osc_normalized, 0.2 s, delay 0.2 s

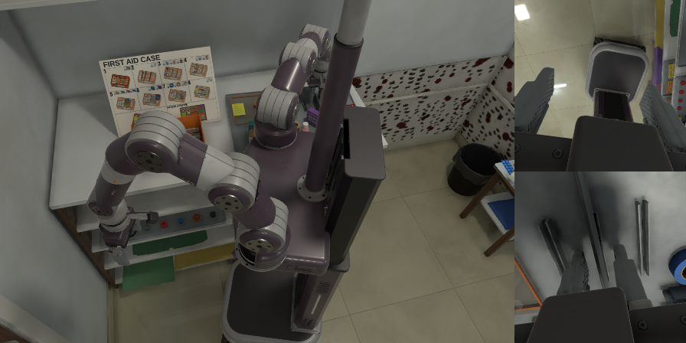R -87 -682 41, 0 1 -100, -96 -28 -1, 30. L 418 178 213, 0 0 -100, 0 -100 0, 94. Base. Camera 38 611 1168, 6 -60 -80, -99 -12 2

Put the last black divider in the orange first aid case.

[0.000, -0.002, -0.001, 0.004, -0.001, 0.000, 1.00, 0.000, 0.000, 0.000, 0.000, 0.000, 0.000, -1.00, 0.000, 0.000, 0.000]
